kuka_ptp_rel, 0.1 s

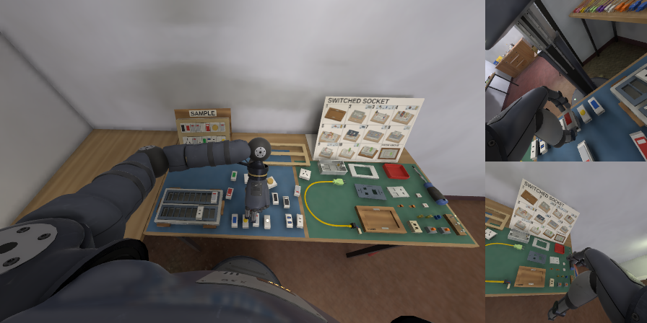R joints 88 112 -69 129 -97 73 -146, 360 -470 351, 0 0 -100, 97 -25 0, 96, tips 15 -12 123, 21 106 124, 4 106 125, -13 107 122, -28 104 102. L joints 57 22 -77 100 97 -97 -94, 336 37 100, 0 -1 -100, 99 17 0, 41, tips 15 -19 124, 24 -75 126, 6 -75 125, -10 -42 57, -22 -41 52. Torso joints 753. Base. Camera 123 17 656, 59 14 -80, 23 -97 0

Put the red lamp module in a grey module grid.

R: PTP_REL {A1 -0.02, A2 -0.07, A3 0.03, A4 0.01, A5 -0.04, A6 0.05, A7 0.08}
L: PTP_REL {A1 -0.48, A2 4.36, A3 0.78, A4 1.94, A5 0.41, A6 -0.66, A7 -2.36}
L: GRIP(25.9)
